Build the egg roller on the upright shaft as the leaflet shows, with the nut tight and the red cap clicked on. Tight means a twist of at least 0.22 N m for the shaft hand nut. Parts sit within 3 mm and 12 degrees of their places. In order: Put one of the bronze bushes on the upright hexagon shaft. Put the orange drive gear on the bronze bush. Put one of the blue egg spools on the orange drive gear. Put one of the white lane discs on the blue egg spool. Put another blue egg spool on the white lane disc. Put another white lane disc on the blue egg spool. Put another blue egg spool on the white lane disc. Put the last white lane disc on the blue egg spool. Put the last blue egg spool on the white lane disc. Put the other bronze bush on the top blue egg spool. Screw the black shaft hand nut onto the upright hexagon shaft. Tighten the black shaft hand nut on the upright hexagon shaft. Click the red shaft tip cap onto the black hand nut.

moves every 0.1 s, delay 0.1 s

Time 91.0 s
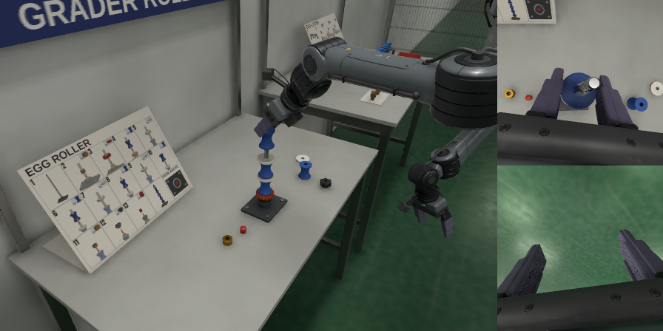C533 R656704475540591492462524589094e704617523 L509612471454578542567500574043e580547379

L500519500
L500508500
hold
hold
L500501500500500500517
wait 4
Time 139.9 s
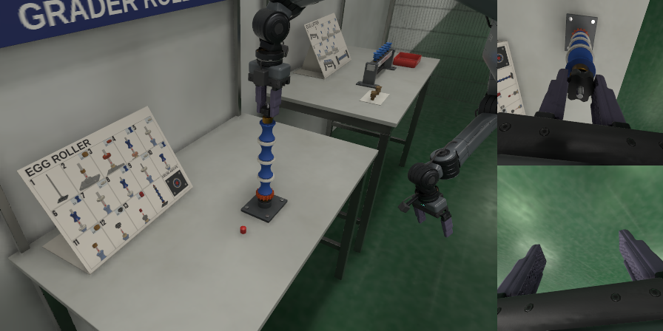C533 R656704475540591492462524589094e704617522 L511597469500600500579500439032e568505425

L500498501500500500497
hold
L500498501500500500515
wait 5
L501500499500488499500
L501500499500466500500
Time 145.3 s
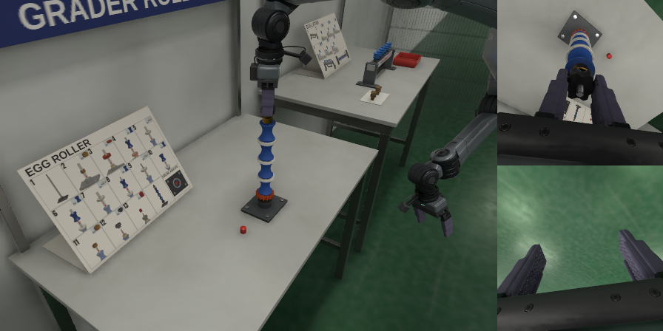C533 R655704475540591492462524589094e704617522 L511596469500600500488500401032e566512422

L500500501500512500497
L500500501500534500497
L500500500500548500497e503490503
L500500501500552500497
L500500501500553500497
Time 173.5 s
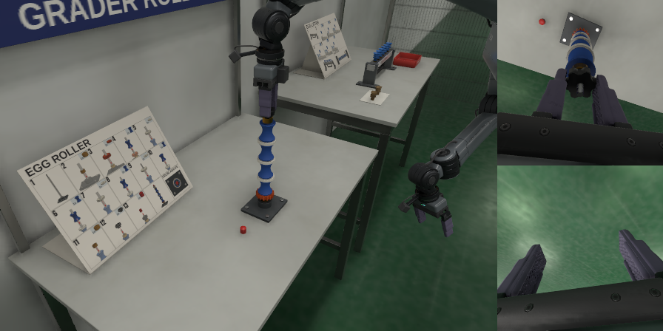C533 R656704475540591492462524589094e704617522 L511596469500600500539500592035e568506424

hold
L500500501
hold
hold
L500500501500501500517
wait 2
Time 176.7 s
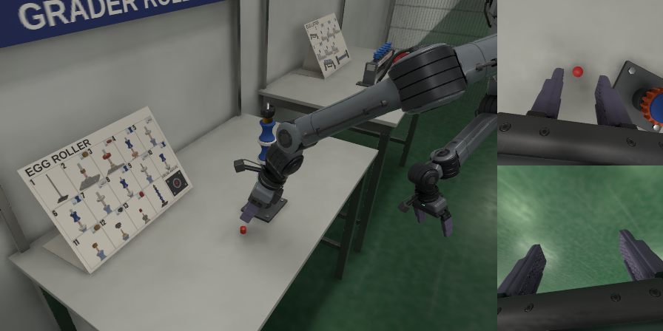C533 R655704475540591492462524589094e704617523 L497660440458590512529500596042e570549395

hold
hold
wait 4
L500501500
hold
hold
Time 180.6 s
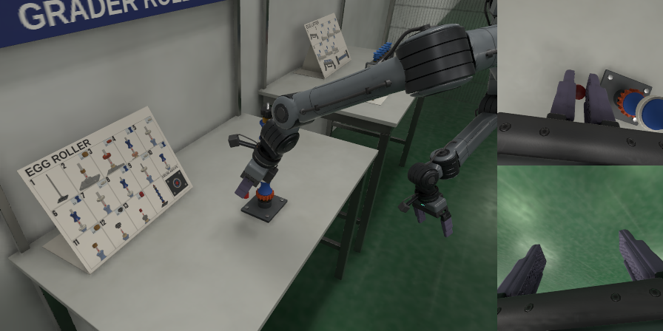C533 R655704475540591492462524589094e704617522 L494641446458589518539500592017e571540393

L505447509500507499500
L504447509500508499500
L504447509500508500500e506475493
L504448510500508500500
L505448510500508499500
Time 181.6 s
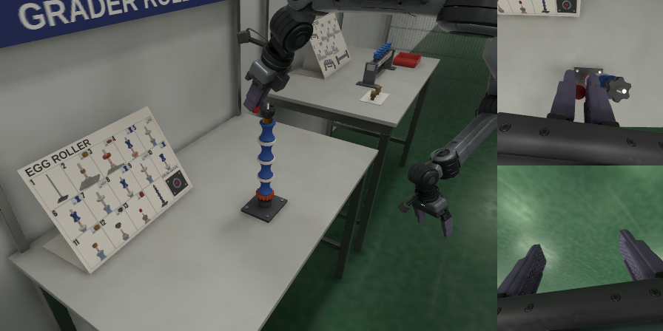C533 R655704475540591492462524589094e704617522 L501585459465589530565500576017e577516385

L520497531500507499500
L516505524500505500500
L509506513
hold
hold
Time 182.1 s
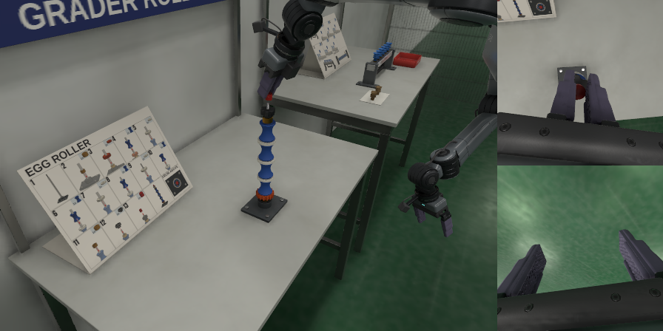C533 R656704475540591492462524589094e704617523 L509584471468589533572500569017e575513390

hold
L499504501
L499509501500501499500
L499511501
L500511501
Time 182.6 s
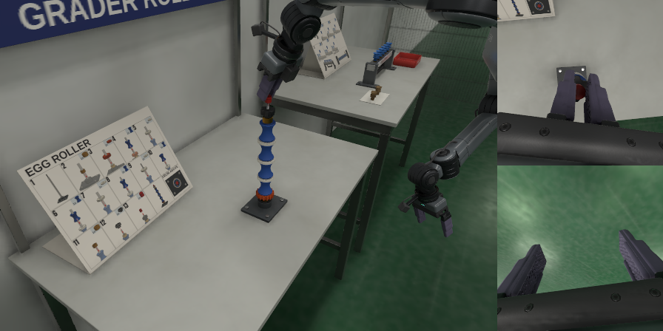C533 R655704475540591492462524589094e704617522 L509587471469589533573500569017e575514390

L500511500
L500509500
L500508500
hold
hold
L500502501
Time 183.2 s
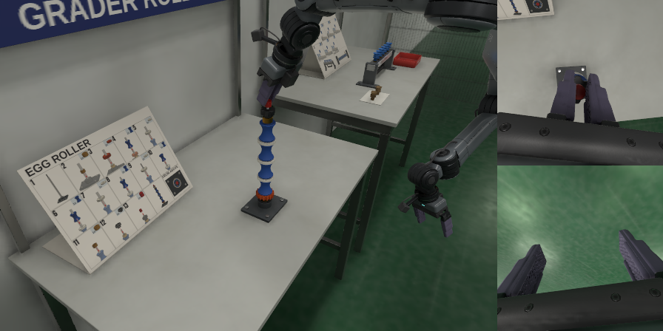C533 R655704475540591492462524589094e704617522 L509589471469589533573499569017e574515390

L500497501
L499496501
hold
hold
hold
L499496501500500501519
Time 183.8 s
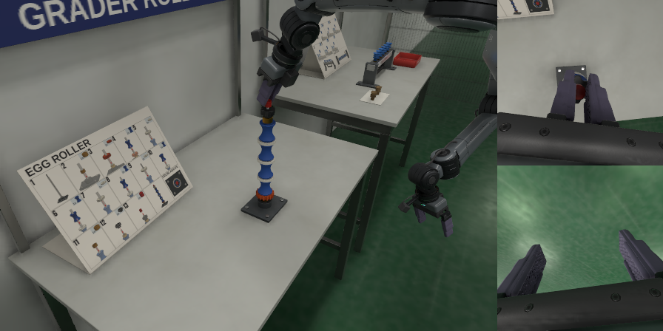C533 R656704475540591492462524589094e704617523 L509589471470589533573499569017e574515390

hold
hold
hold
hold
hold
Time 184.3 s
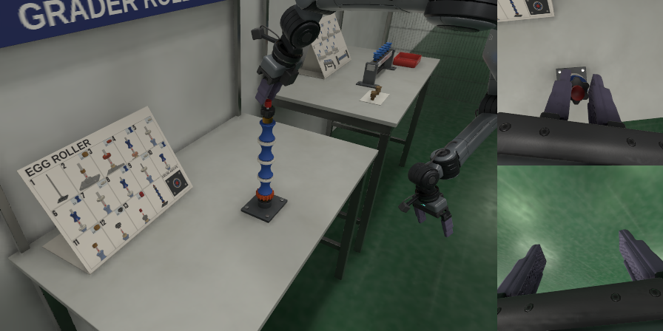C533 R656704475540591492462524589094e704617523 L508588472469589533573500568032e574515390

L504497495
L509487490
L514476484
L518470480e517490478
L520467478e519490477
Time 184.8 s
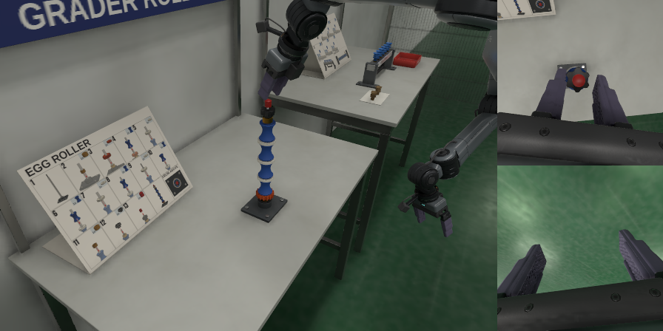C533 R655704475540591492462524589094e704617522 L512582468469589533573500568036e578513385

L521466477e519493477
L518470480
L514478485500500499500
L509486491
hold
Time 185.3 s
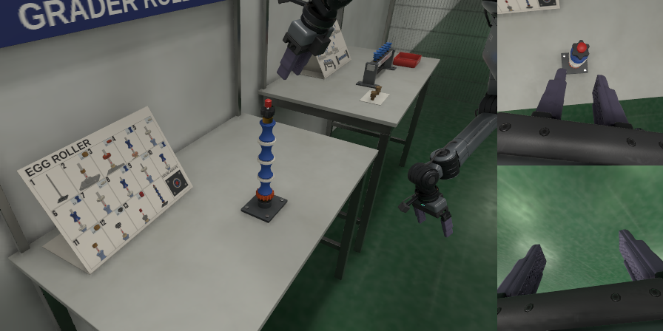C533 R655704475540591492462524589094e704617522 L522565457469589533573500569036e587510375

hold
hold
hold
hold
hold
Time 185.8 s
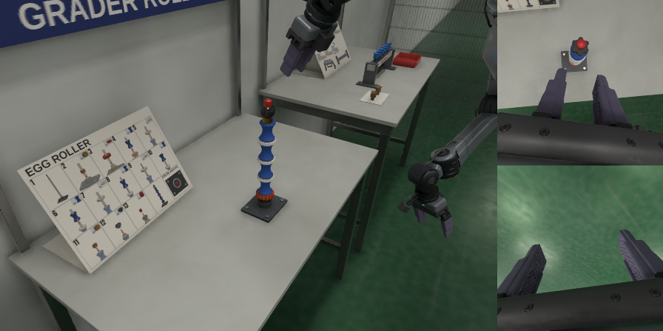C533 R655704475540591492462524589094e704617522 L523564456469589533573500568036e587510374

hold
hold
hold
hold
hold
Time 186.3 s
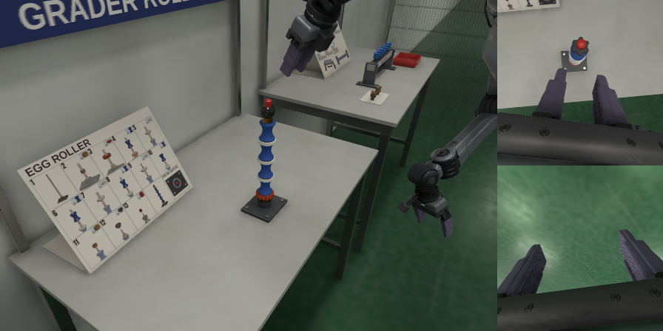C533 R655704475540591492462524589094e704617522 L523564456469589533573500569036e587510374

done
